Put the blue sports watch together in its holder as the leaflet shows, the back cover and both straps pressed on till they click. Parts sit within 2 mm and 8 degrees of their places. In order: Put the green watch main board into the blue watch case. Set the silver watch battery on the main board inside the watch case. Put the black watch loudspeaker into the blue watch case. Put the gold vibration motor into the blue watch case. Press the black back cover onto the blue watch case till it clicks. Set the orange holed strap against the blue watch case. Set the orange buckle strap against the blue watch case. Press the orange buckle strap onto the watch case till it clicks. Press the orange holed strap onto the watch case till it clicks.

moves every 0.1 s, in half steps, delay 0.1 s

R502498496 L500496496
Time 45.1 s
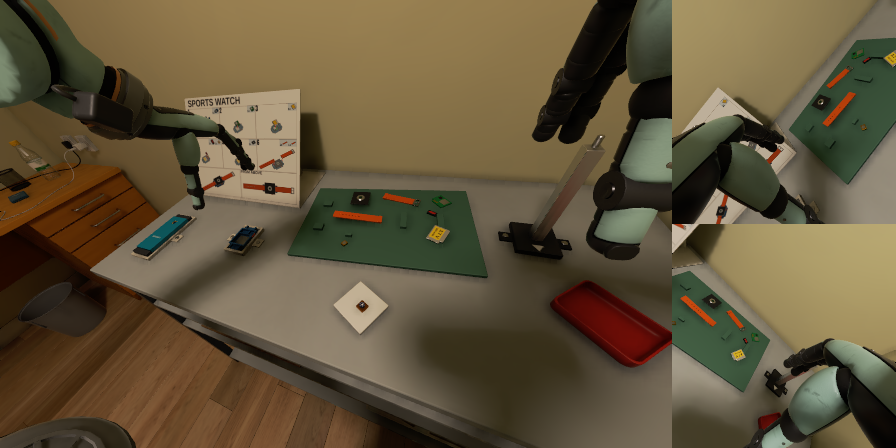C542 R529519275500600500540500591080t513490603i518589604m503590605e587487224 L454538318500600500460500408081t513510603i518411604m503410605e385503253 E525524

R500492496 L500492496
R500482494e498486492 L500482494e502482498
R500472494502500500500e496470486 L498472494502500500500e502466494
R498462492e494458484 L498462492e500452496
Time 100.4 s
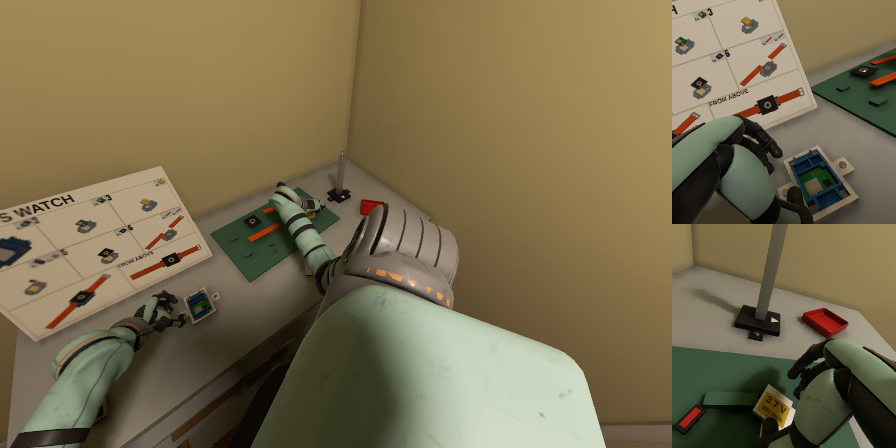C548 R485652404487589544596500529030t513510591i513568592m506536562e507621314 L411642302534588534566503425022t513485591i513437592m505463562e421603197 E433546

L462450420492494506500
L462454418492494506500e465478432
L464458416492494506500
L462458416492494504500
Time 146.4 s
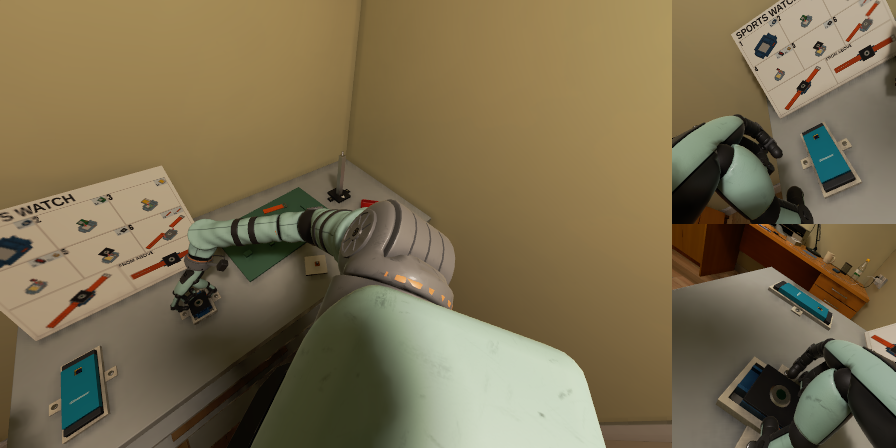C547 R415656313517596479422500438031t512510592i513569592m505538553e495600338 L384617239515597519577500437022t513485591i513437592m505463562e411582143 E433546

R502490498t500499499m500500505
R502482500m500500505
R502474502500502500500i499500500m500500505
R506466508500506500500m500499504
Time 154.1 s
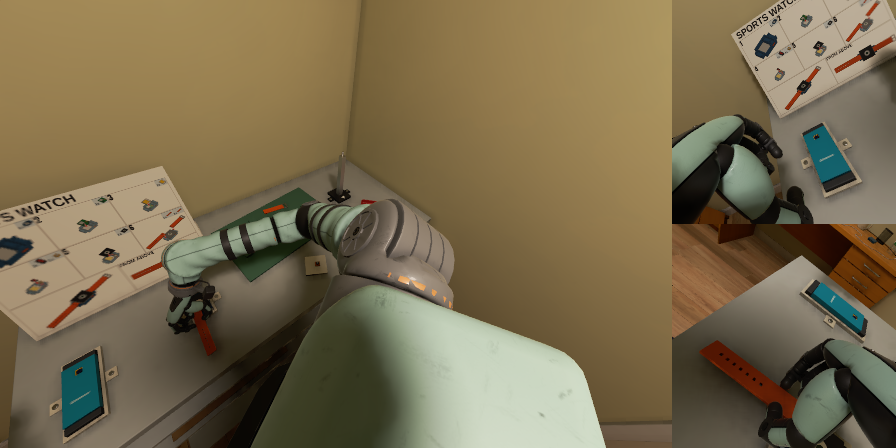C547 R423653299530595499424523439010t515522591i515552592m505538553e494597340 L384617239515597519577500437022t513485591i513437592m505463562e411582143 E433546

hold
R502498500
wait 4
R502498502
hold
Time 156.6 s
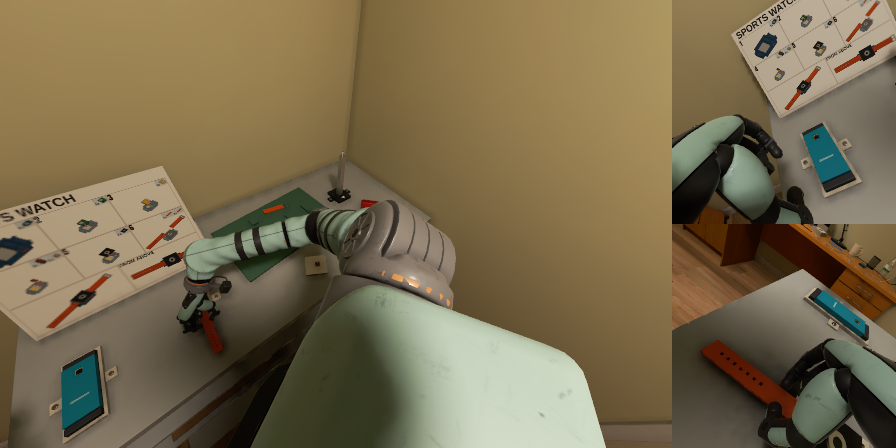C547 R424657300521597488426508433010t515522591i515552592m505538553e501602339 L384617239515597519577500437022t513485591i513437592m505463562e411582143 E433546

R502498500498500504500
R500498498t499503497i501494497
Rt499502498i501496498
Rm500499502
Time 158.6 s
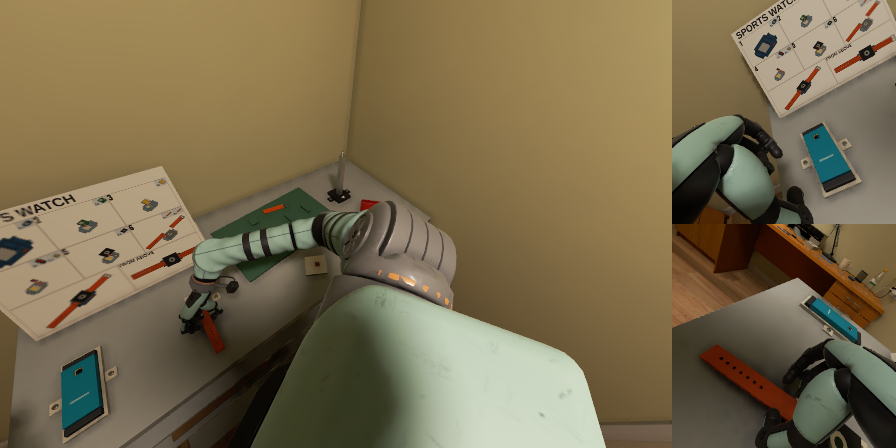C547 R424657300516598485426502433019t514516591i514560592m505537558e503603339 L384617239515597519577500437022t513485591i513437592m505463562e411582143 E433546

Rt500501500m500500502
hold
R502492500
R502482502
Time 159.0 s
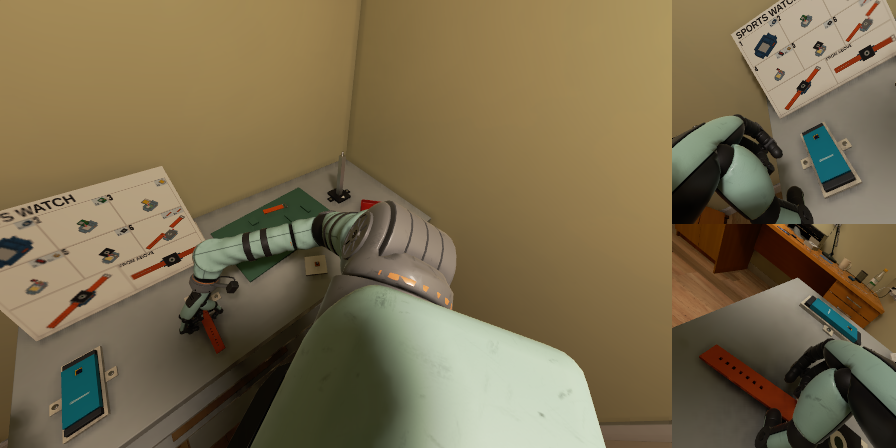C547 R424657300516598485426502433020t514517590i514562591m505537562e503603339 L384617239515597519577500437022t513485591i513437592m505463562e411582143 E433546

R502472506500504500500
R507466522500512500500
R512458545500522500500
R519460571498532500500
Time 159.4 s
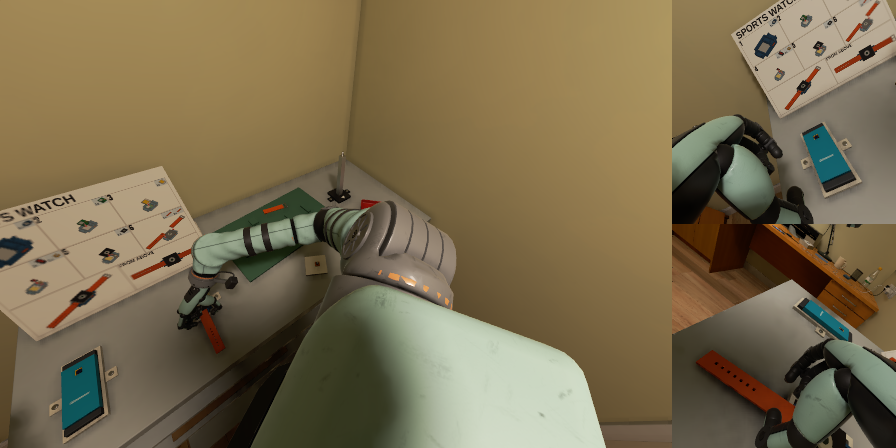C547 R425653303515598484423502436019t514517591i514562591m505537562e505600341 L384617239515597519577500437022t513485591i513437592m505463562e411582143 E433546

R524466595498544500500
R527474607498550500500
R529482611498552500500
R529486613500554500500e555480512
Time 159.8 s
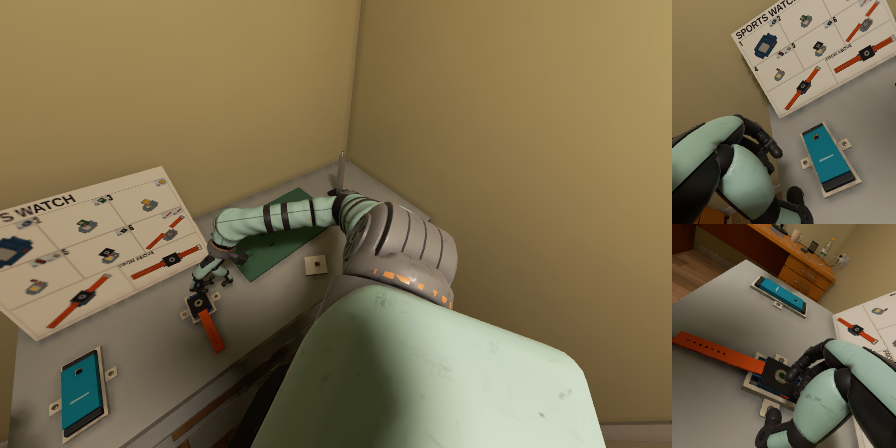C547 R428645322510597479407501463019t514517591i514562591m505537562e517594348 L384617239515597519577500437022t513485591i513437592m505463562e411582143 E433546

R527490611500554500500
R527492611500554500500
R527494611500554502500
R529498611500554502500
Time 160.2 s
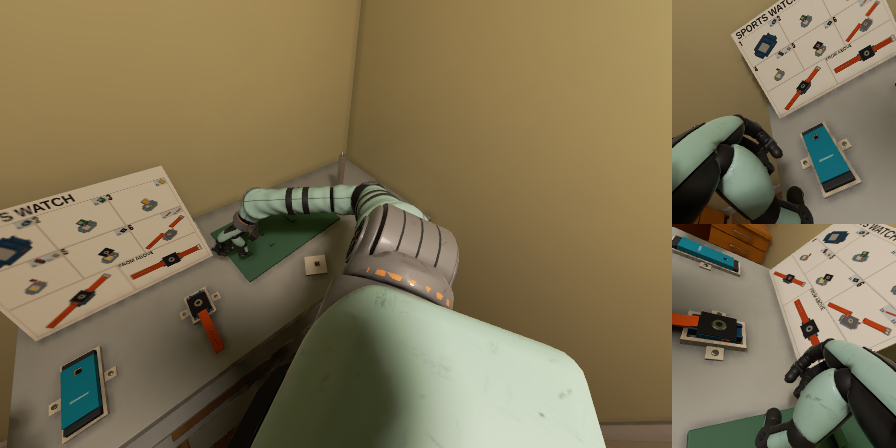C547 R433643347501597476400501503019t514517591i514562591m505537562e527589351 L384617239515597519577500437022t513485591i513437592m505463562e411582143 E433546

R529500611500554500500
R529502611500554500500
R527504611502554500500
R527508609502554500500
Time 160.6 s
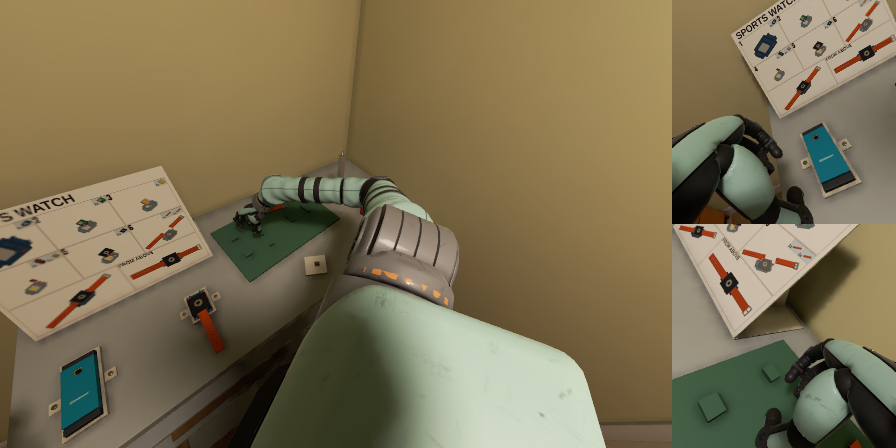C547 R437643372490597477410501543019t514517591i514562591m505537562e532586352 L384617239515597519577500437022t513485591i513437592m505463562e411582143 E433546

R527512607502554502500
R525518601502550502500
R522524591502544500500
R517530571502536500500
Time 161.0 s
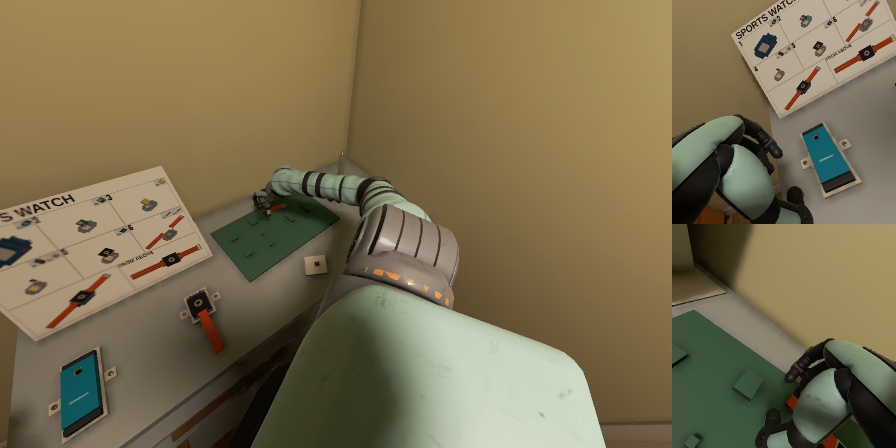C547 R442646397481596482433500574019t514517591i514562591m505537562e529587352 L384617239515597519577500437022t513485591i513437592m505463562e411582143 E433546

R512534547502526500500
R507532526502516500500
R502524508
R500512500
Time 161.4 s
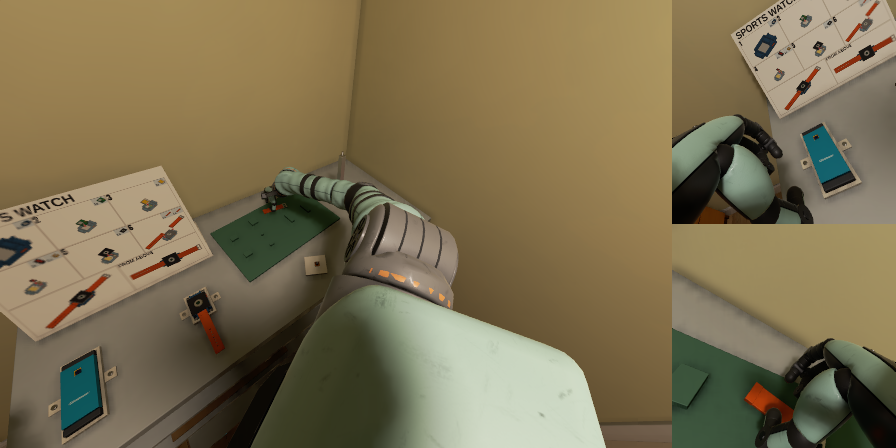C547 R444654409477596486450500586019t514517591i514562591m505537562e522590350 L384617239515597519577500437022t513485591i513437592m505463562e411582143 E433546

hold
hold
hold
R500504496t500505500i500495500
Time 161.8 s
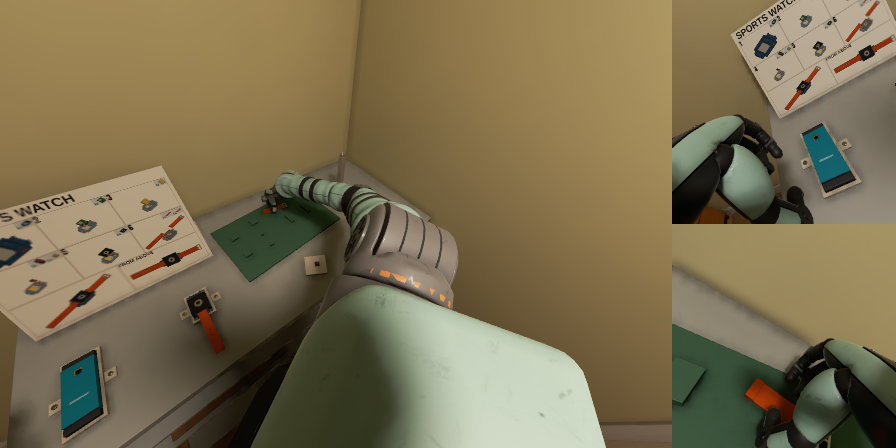C547 R444656409477597487450500587019t514517591i514562591m505537562e520591350 L384617239515597519577500437022t513485591i513437592m505463562e411582143 E433546

R502512496
R502510498t501504500i501495500
R502506498i501495500
Rt501501500i501495500
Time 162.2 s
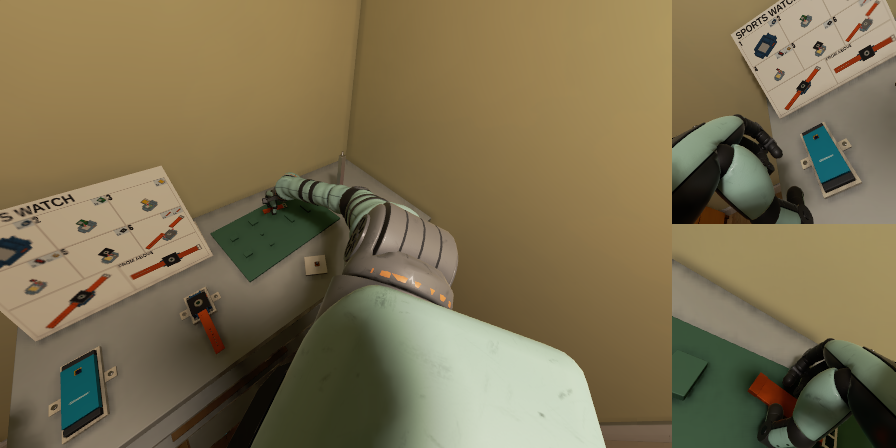C547 R444658409477597487450500587012t514522591i514557591m505537562e519592349 L384617239515597519577500437022t513485591i513437592m505463562e411582143 E433546

Rt500502500i500495500
Rt499498500i500495500
Rt500500499i500499499
Rt500503498i501497498m500500498
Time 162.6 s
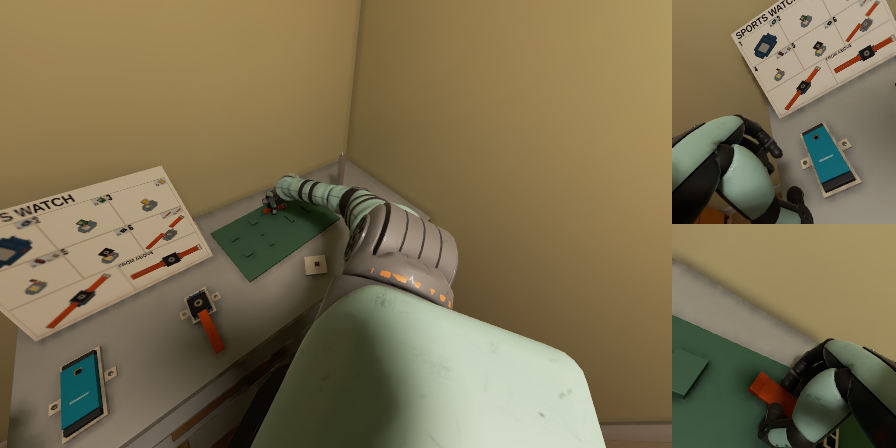C547 R444658409477597487450500587010t514521591i515552592m505537562e519592349 L384617239515597519577500437022t513485591i513437592m505463562e411582143 E433546

Rm500500497
Rt500505499i500496499
R500496498i500495498m500500497
R500494498t500505498i501494497
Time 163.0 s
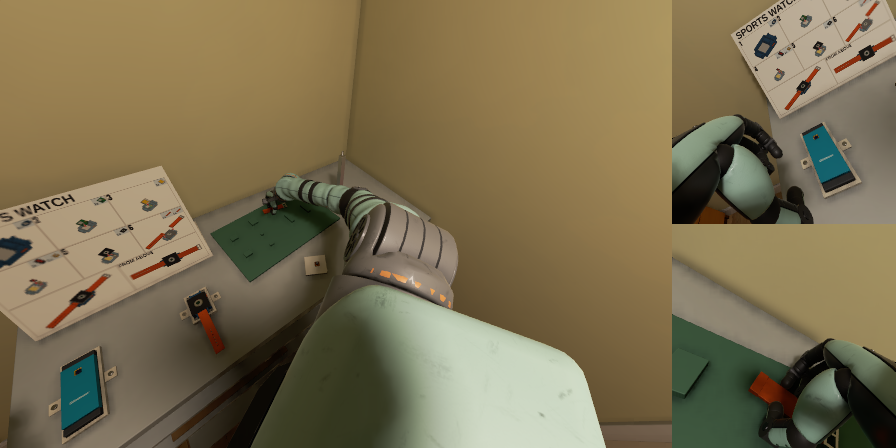C547 R444658409477597487450500587009t514523591i515553592m505537559e519592349 L384617239515597519577500437022t513485591i513437592m505463562e411582143 E433546

R500492498i501493497m500500497
R502490498
R502486498
R502476494m500500498
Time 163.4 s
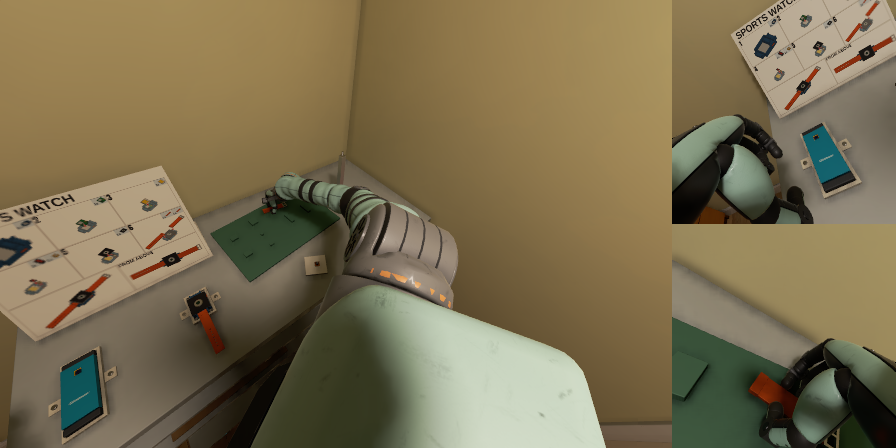C547 R444657409477597487450500587009t514523591i515553592m505537556e520592349 L384617239515597519577500437022t513485591i513437592m505463562e411582143 E433546

R499468488500496500500
R497458470498484498500
R494454446496472498500m500501498
R486456419494458498500
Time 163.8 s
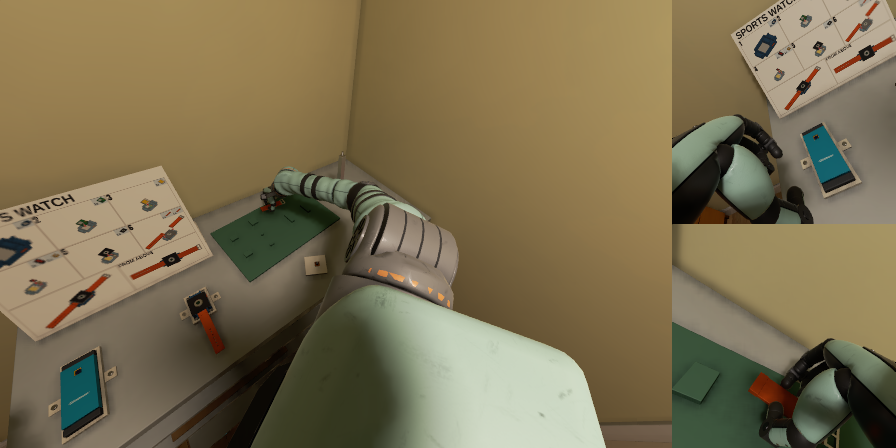C547 R444650405479597485443501582009t514523591i515553592m505537554e524589351 L384617239515597519577500437022t513485591i513437592m505463562e411582143 E433546

R479462399494448496500
R471470391494442494500
R465478391492440494500
R459482394492440494500
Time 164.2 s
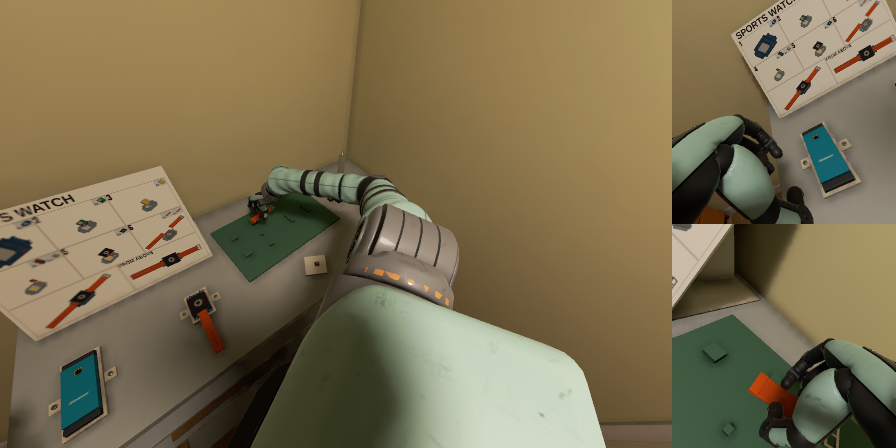C547 R440644383491596475417506555010t514523591i515553592m505538553e529585352 L384617239515597519577500437022t513485591i513437592m505463562e411582143 E433546

R455486396494440494500
R451488398494438494500
R447492398496440492500
R441494401498440492500
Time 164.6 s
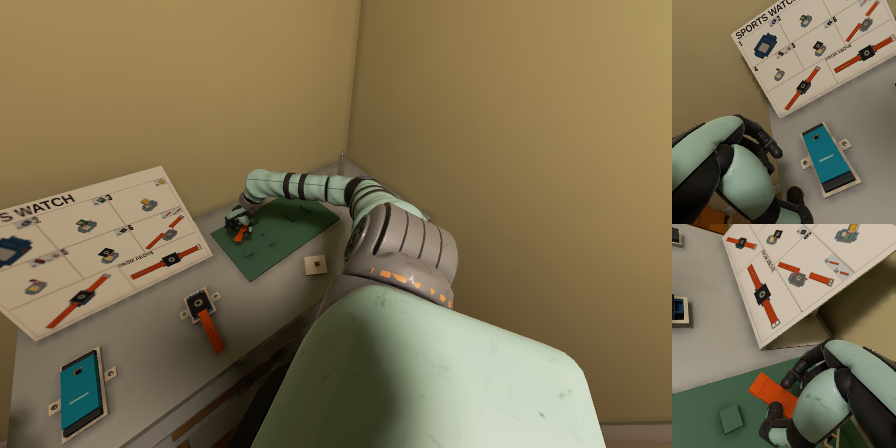C547 R431642361508595471402512513010t514523591i515553592m505538553e522586352 L384617239515597519577500437022t513485591i513437592m505463562e411582143 E433546

R437496403498440492500
R436502405498440492500
R434508409500442492500
R434514417502448494500
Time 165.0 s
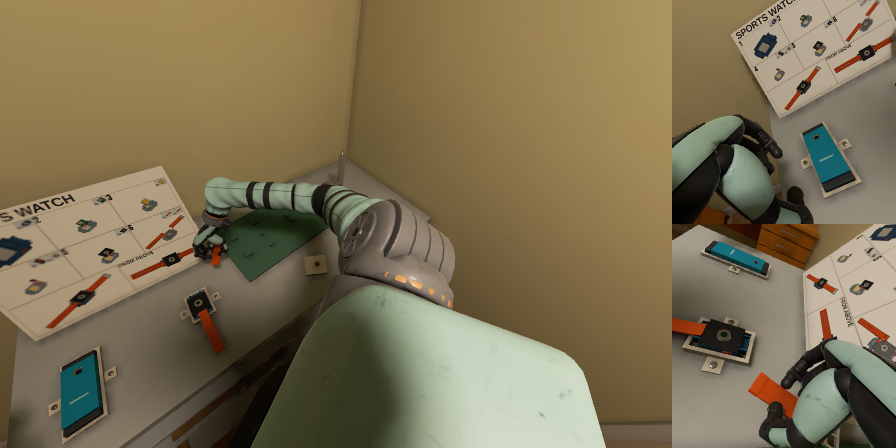C547 R419643339526594478407518468010t514523591i515553592m505538553e503589349 L384617239515597519577500437022t513485591i513437592m505463562e411582143 E433546

R439520427502454496500
R453528446502466496500
R470532465502478498500
R485526483502488500500
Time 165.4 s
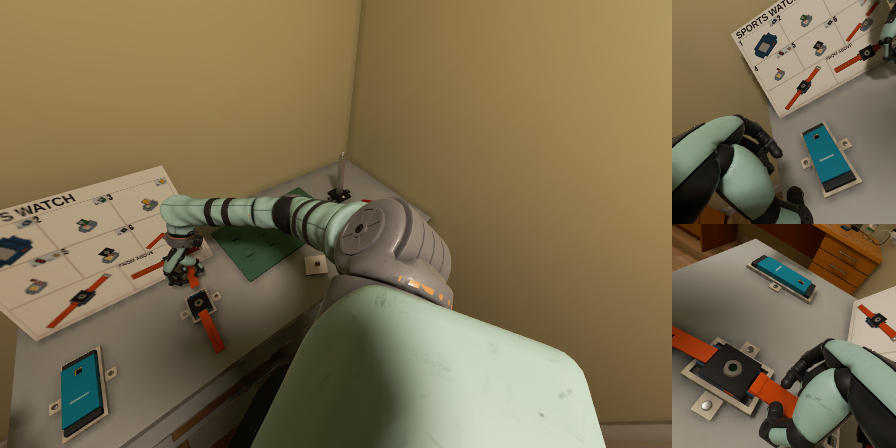C547 R408649326535593489422522441010t514523591i515553592m505538553e482591338 L384617239515597519577500437022t513485591i513437592m505463562e411582143 E433546

R498518494
R502508498
R502500500500500500500
hold
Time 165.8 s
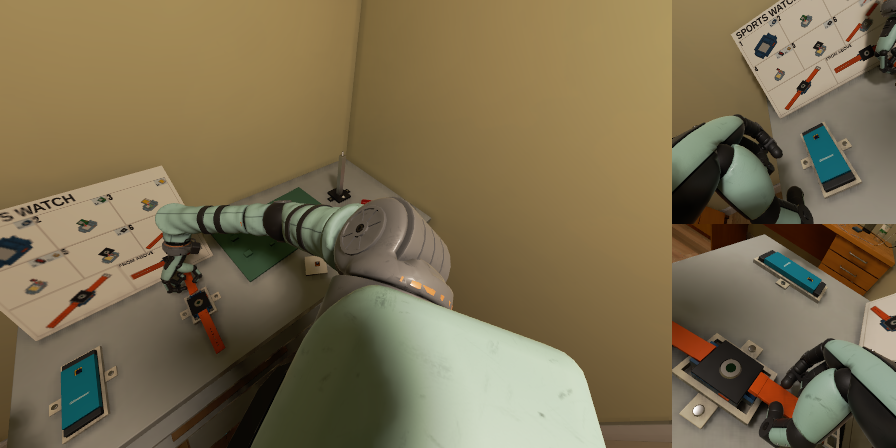C547 R407653324536593491424523439010t514523591i515553592m505538553e478592334 L384617239515597519577500437022t513485591i513437592m505463562e411582143 E433546

hold
R502504500498502498500
R502512500496502494500
R502510500498502496500
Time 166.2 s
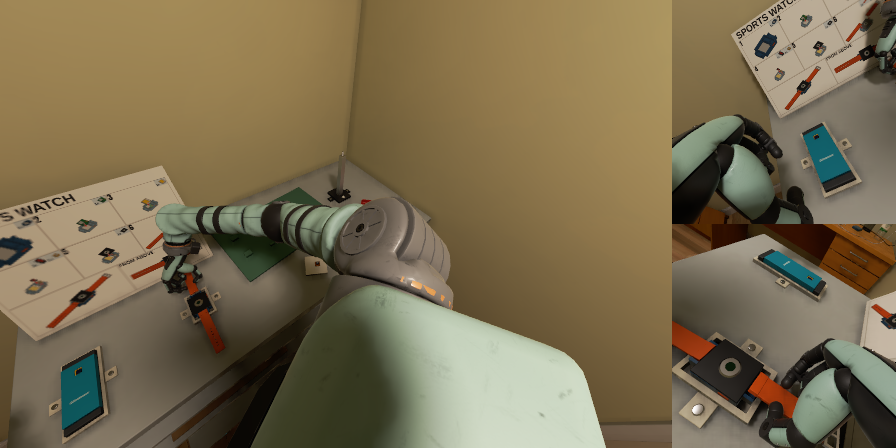C547 R406654324537592489424523439010t514523591i515553592m505538553e477592333 L384617239515597519577500437022t513485591i513437592m505463562e411582143 E433546

R502506500
R502504500
hold
R504500498
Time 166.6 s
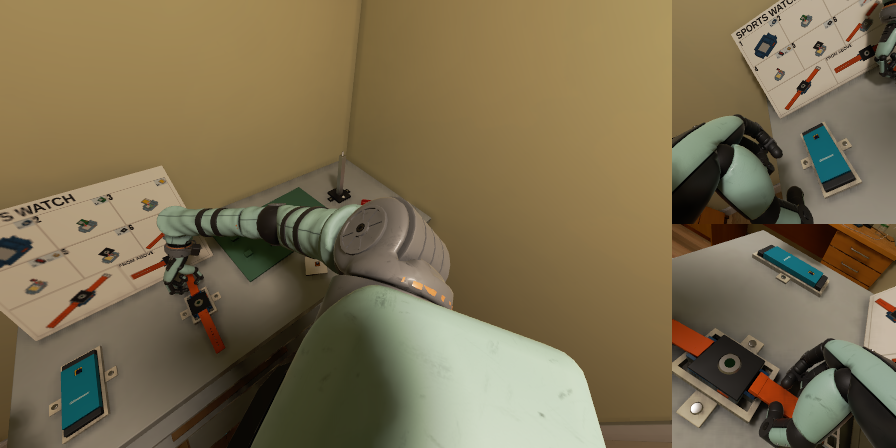C547 R406656324538592489424524439010t514523591i515553592m505538553e475592331 L384617239515597519577500437022t513485591i513437592m505463562e411582143 E433546

R502502498
R500502496
R498500494498500502500
R500498498489500513500
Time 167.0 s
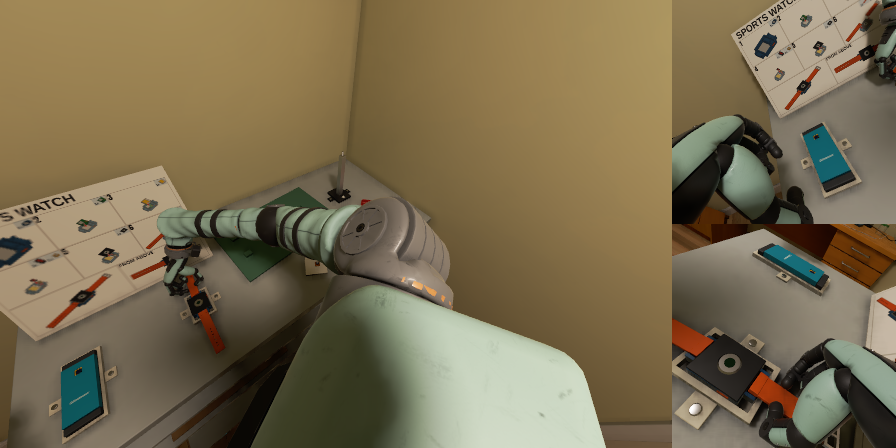C547 R406657324538592488424524439010t514523591i515553592m505538553e474592331 L384617239515597519577500437022t513485591i513437592m505463562e411582143 E433546

R502498500481500521500
R506500502479502521500
R506500502483502517500
R504500500490500510500t501504498i501495498
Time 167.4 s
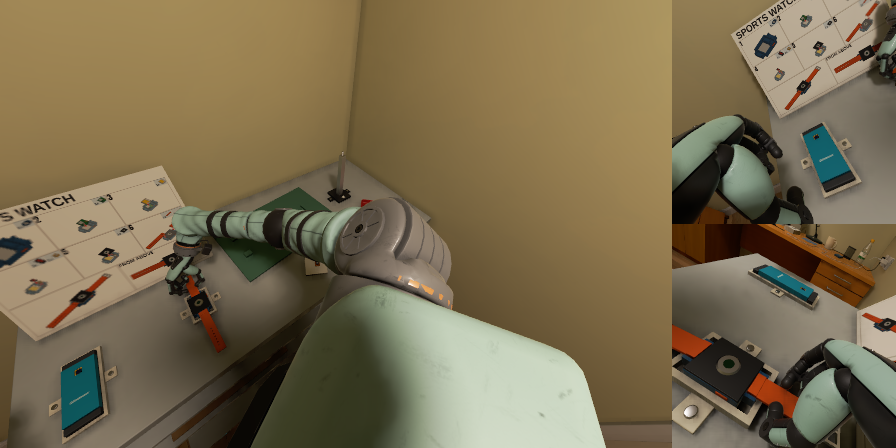C547 R406657324526593475422505438010t514523591i515553592m505538553e477595331 L384617239515597519577500437022t513485591i513437592m505463562e411582143 E433546

Rt500502499i500497499m500500501
Rm500499502
hold
hold
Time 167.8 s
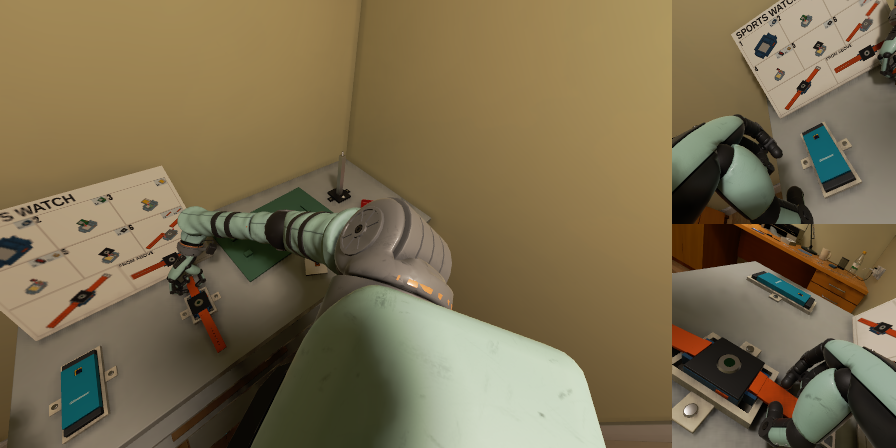C547 R406658324523593473422501437009t515523591i515553592m505537554e478596331 L384617239515597519577500437022t513485591i513437592m505463562e411582143 E433546

Rt500501500i500499500m500501499
Rt500499500i500501500
Rt500498500i500502500
Rt500497500i500503500
Rt500497500i500503500
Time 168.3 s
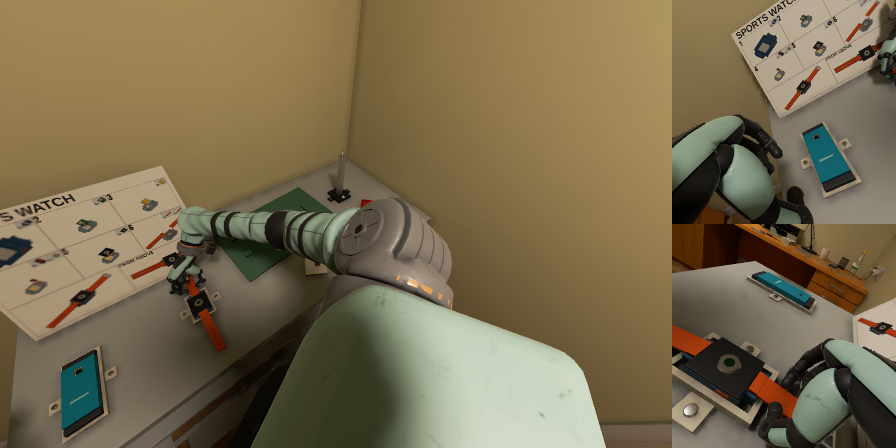C547 R406658324523593473422501437011t515522591i515554592m505538554e478596331 L384617239515597519577500437022t513485591i513437592m505463562e411582143 E433546

Rt500499500i500503500m500499503
Rt500501500m500499506
Rm500499506
R504492500m500500505
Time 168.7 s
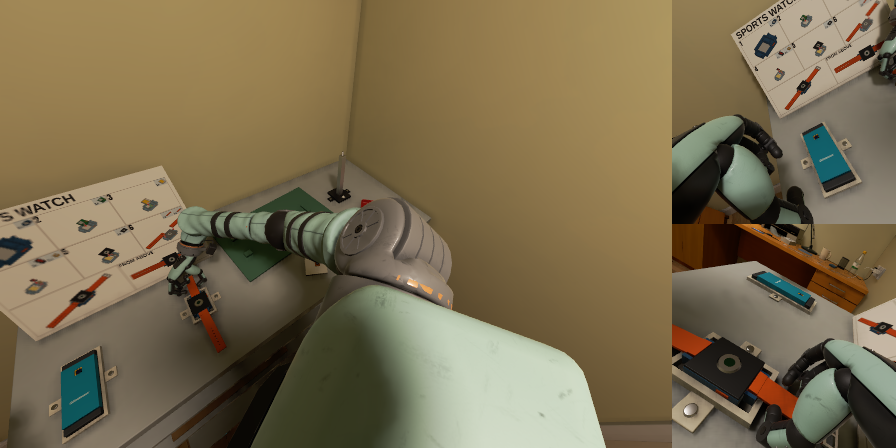C547 R406658324523593473422501437014t515520591i515557592m505537557e478596331 L384617239515597519577500437022t513485591i513437592m505463562e411582143 E433546

R504488498t500500499m500500503
R504484498500500504500m500500502
R504480496502502508500
R508478494505502516500
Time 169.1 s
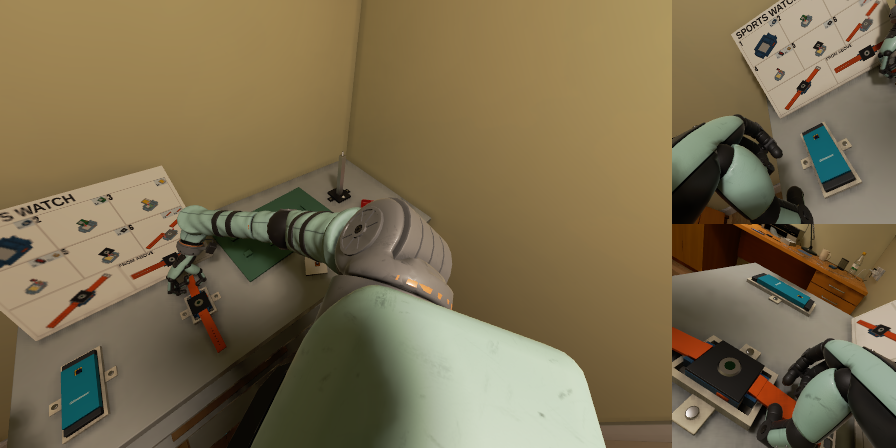C547 R406656323522594473422501437014t515521590i515558592m505537562e480596332 L384617239515597519577500437022t513485591i513437592m505463562e411582143 E433546

R512478493505502522500
R514476491507502528500
R514474489509504532500
R514478489507504532500
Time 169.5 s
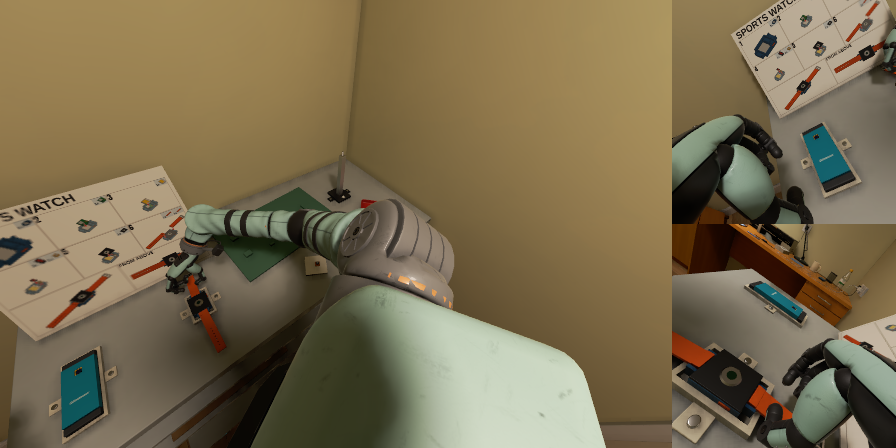C547 R407652322507597477422491439014t515521590i515558592m505537562e492600336 L384617239515597519577500437022t513485591i513437592m505463562e411582143 E433546

R512482491507502528500
R510488494507502522500
R508492496505502516500
R506496496503500512500
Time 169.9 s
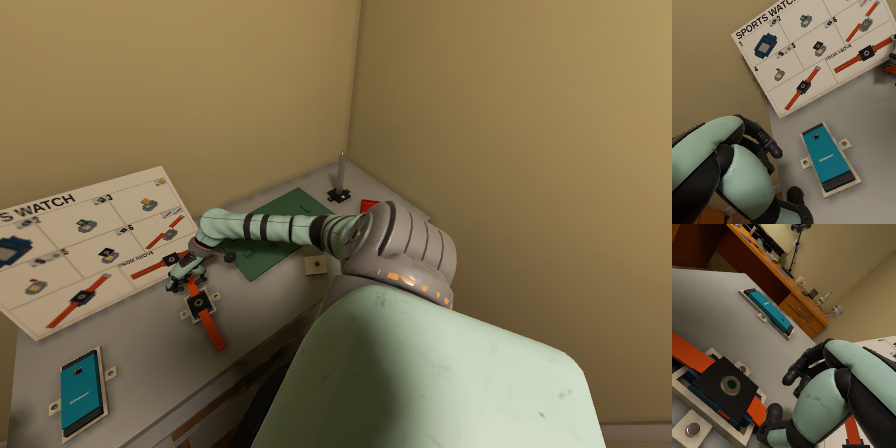C547 R409648321486597483423478440014t515521590i515558592m505537562e503605337 L384617239515597519577500437022t513485591i513437592m505463562e411582143 E433546

R504500496
R502500498500500502500
hold
hold
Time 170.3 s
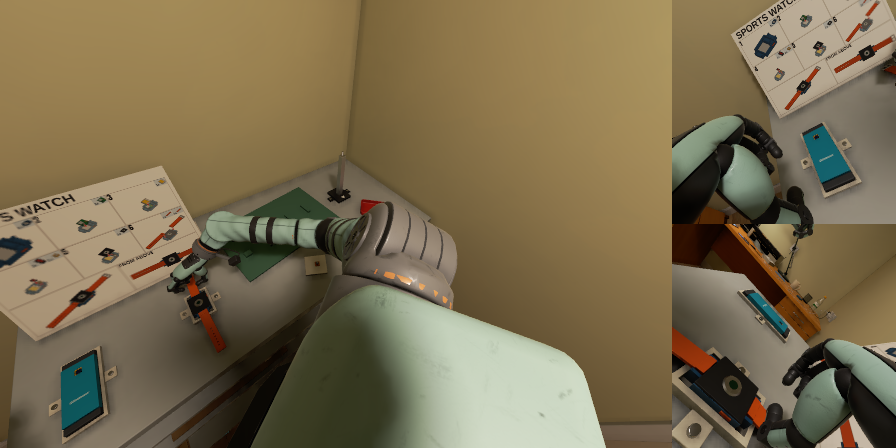C547 R409648321480597484425475439014t515521590i515558592m505537562e506606336 L384617239515597519577500437022t513485591i513437592m505463562e411582143 E433546

hold
Rt511506501i499508503m500500505
Rt529520501i500528506m499509527
Rt538535492i504548499m497545543
Rt530546479i506547490m498582524
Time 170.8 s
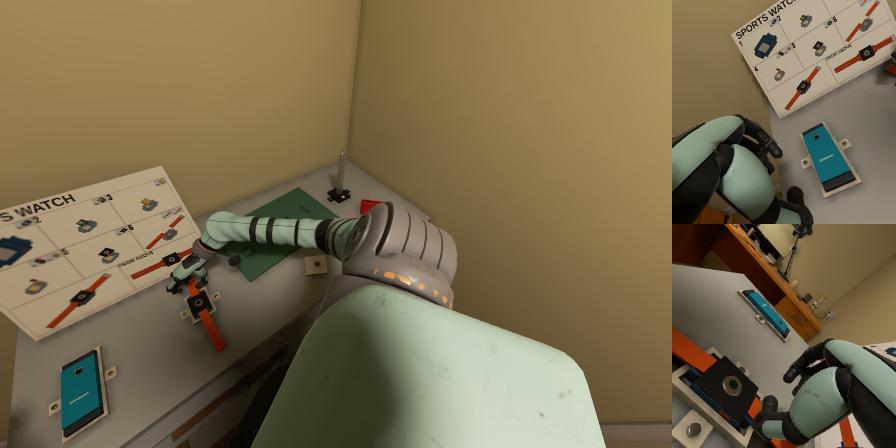C547 R409648321480597484425474439013t527527592i514569597m505537572e506606336 L384617239515597519577500437022t513485591i513437592m505463562e411582143 E433546

Rt506549471i507533484m500581494
Rt492535477i505515488
Rt490518487i503504497m501510493
Rt495502500i498491509m500494505
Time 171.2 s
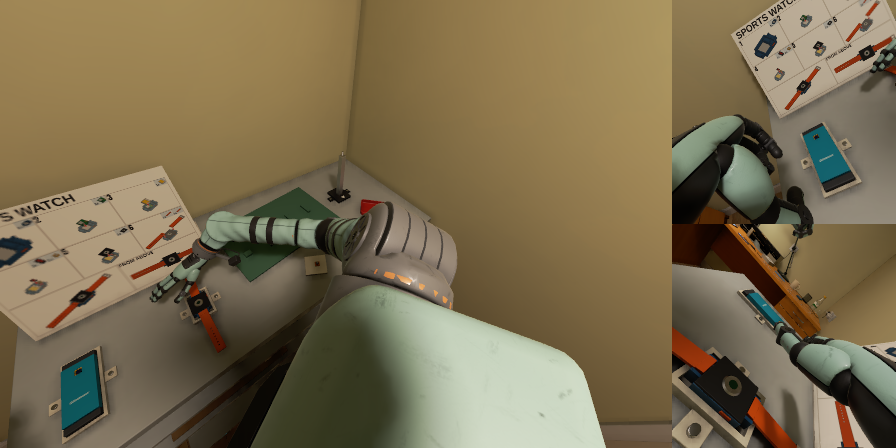C547 R409648321481597484425474439027t555581565i521618584m504623591e506606336 L384617239515597519577500437022t513485591i513437592m505463562e411582143 E433546

Rt498489508i493466522m499461517
Rt491476512i492441522m500427500
Rt481466508i496436511m502425468
Rt473465498i499458501m502454461
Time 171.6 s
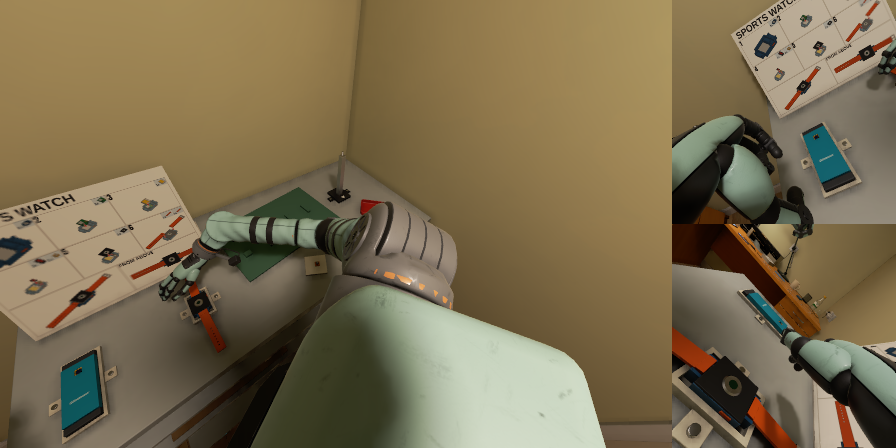C547 R409648321481597484425475439000t546575571i515587605m503582606e506606336 L384617239515597519577500437022t513485591i513437592m505463562e411582143 E433546

Rt479473496
Rt487484495i501492498m500498492
Rt495495497m500499495
R502498498t499499499m500500496
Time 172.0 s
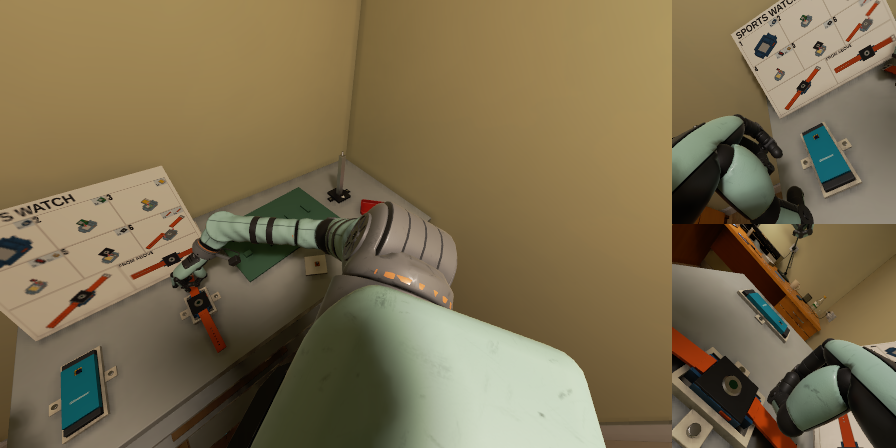C547 R409648321481597484425474439000t521539571i514544606m505536567e506606336 L384617239515597519577500437022t513485591i513437592m505463562e411582143 E433546

R502502498t499499499i500498499m500500497
R502508498
R502512500t499499499m500500499
R502514500500498500500t499500499
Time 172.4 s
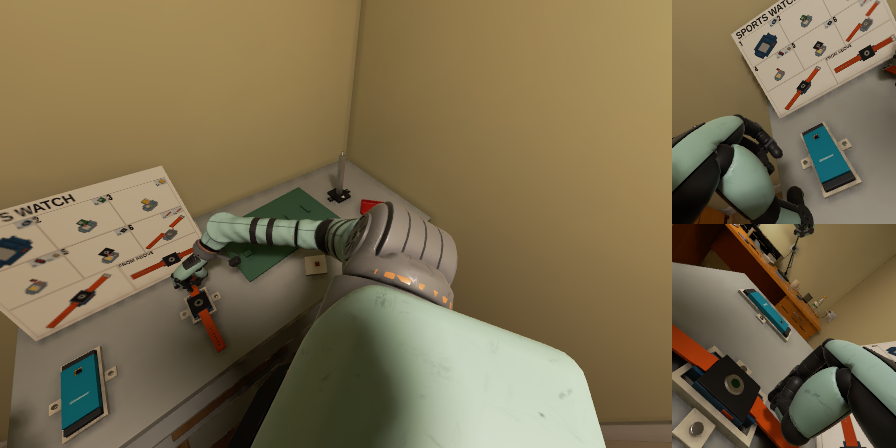C547 R409649320481597484425474440000t519537569i515540604m505536563e505607336 L384617239515597519577500437022t513485591i513437592m505463562e411582143 E433546

R502510498i500501500
R502506498i500501500
R502504500i500501500
R502502500i500501500
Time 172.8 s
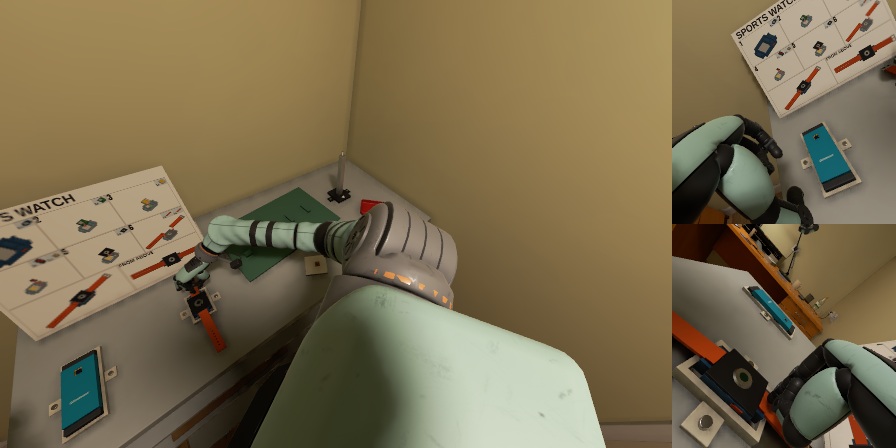C547 R409652320481597483425474439000t518536568i515538604m505536563e505607335 L384617239515597519577500437022t513485591i513437592m505463562e411582143 E433546

R504500498i500501500
R504500496i500501500
R504500496
R504502496i500501500
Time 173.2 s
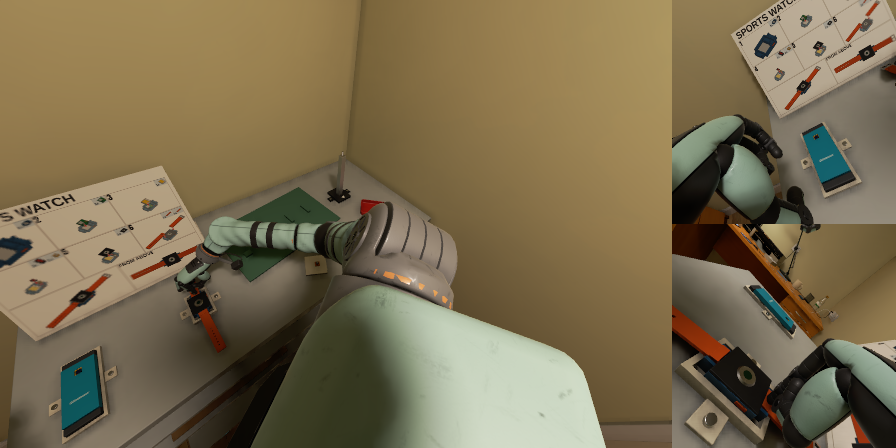C547 R409653320481597483425475439000t518536568i515537604m505536563e505608334 L384617239515597519577500437022t513485591i513437592m505463562e411582143 E433546

hold
R502504498
R502510498
R504514498i499502501
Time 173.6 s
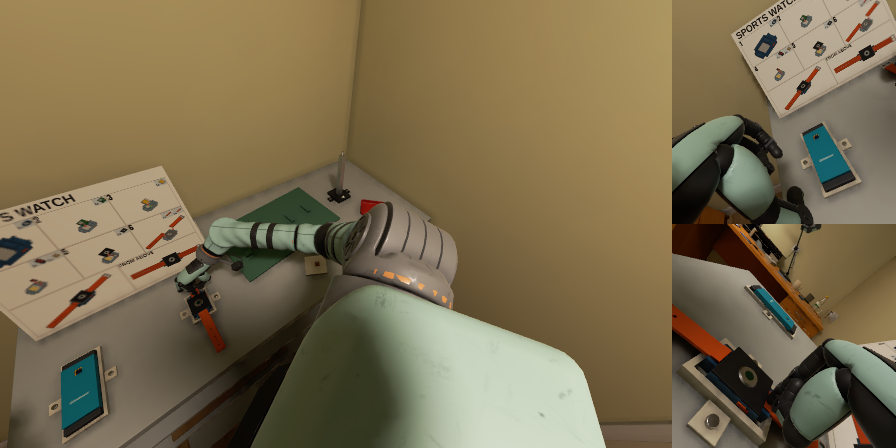C547 R409654320480597483425474439000t518536568i515537603m505536563e505608334 L384617239515597519577500437022t513485591i513437592m505463562e411582143 E433546

R504518498i499503501
R502522500
R502524500i499504501
R502524500i499505502
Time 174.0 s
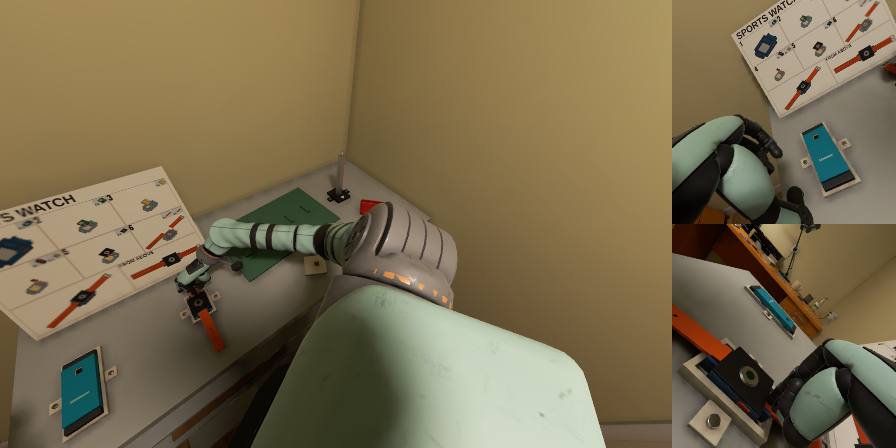C547 R409654320480596483425473439000t518536568i515537603m505536563e504608334 L383617239515597519577500437022t513485591i513437592m505463562e410582144 E433546

hold
R502524502
Ri498507502
R502522502
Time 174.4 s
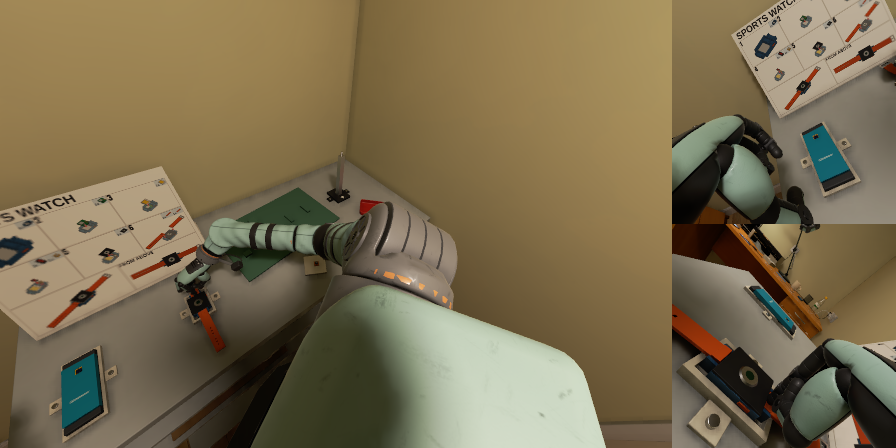C547 R408654321480596483425473439000t518536568i515537603m505536563e503608334 L383617239515597519577500437022t513485591i513437592m505463562e410582144 E433546

R500514502
R500504502i498510503
R498494502
R500486500
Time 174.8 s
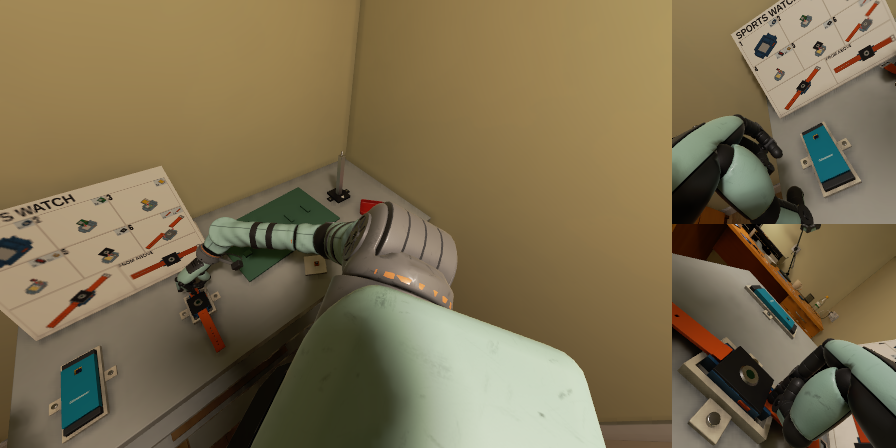C547 R409654321481597483425474439000t518537568i514540605m505536563e504608334 L384617239515597519577500437022t513485591i513437592m505463562e411582144 E433546

R506476490i499503501
R517474479i501496499
R534480460i501494498
R544488446
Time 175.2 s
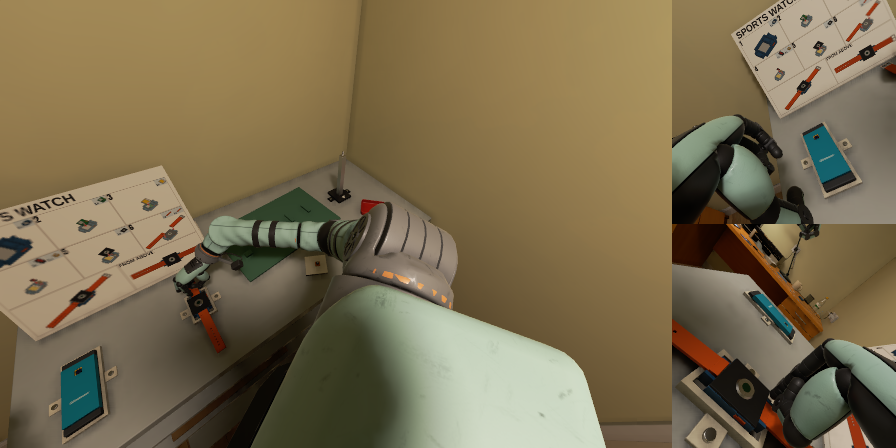C547 R412650317481597484425475439000t518537568i514544606m505536563e507607335 L384617239515597519577500437022t513485591i513437592m505463562e411582143 E433546

R540500448
R530510459
R519512475
R510512490
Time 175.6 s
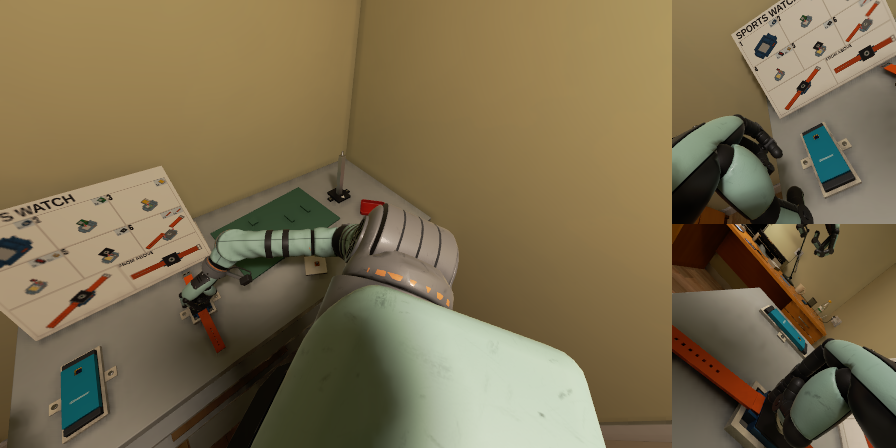C547 R419651308481597484425475439000t518537568i514540604m505536563e516609335 L384617239515597519577500437022t513485591i513437592m505463562e411582143 E433546

R504508496
R502506498
R500502500
R500500502
